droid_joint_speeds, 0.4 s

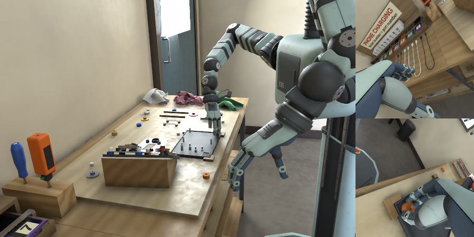R joints 141 74 13 132 32 -14 -126, 304 -236 36, 0 -2 -100, 9 100 -2, 14, tips 13 25 104, 20 51 105, 5 51 105, -8 36 47. L joints 155 4 -64 130 -52 -7 -38, 369 410 214, -1 -1 -100, -100 -1 1, 81, tips 13 10 103, 18 -89 104, 3 -89 105, -11 -90 102. Torso joints 684. Base. Camera 557 897 527, -8 -93 -35, -99 11 -6

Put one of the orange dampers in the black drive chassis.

[0.00, 0.00, 0.00, 0.00, 0.00, 0.00, 0.00, 0.80, -0.001, -0.031, 0.008, 0.003, 0.017, 0.005, 0.000, 0.016, 0.004, 0.000, 0.000, 0.000, 0.00, 0.00, 0.00, 0.00, 0.00, 0.00, 0.00, 0.00, 0.000, 0.000, 0.000, 0.000, 0.000, 0.000, 0.000, 0.000, 0.000, 0.000, 0.000, 0.000, 0.000, 0.000, 0.000, 0.000]
